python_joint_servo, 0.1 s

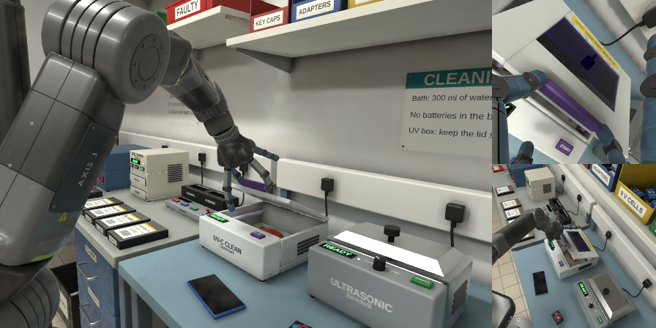R joints -13 22 70 96 130 -53 -36, 287 526 197, 41 40 -82, 70 -71 0, 84, tips 0 -51 146, 101 0 140, 1 49 146, -89 0 145. Camera 317 -290 385, -6 98 -17, 100 7 2
arm.servo_j([-0.224, 0.391, 1.214, 1.668, 2.272, -0.923, -0.636])
arm.gripper.move(0.084)
arm.move_thumb(0.000, -0.051, 0.146)
arm.move_index(0.101, 0.000, 0.140)
arm.move_middle(0.001, 0.049, 0.146)
arm.move_ring(-0.089, 0.000, 0.145)

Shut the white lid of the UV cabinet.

arm.servo_j([-0.220, 0.403, 1.206, 1.750, 2.277, -0.898, -0.602])
arm.gripper.move(0.069)
arm.move_thumb(0.000, -0.032, 0.142)
arm.move_index(0.102, 0.000, 0.140)
arm.move_middle(-0.001, 0.021, 0.140)
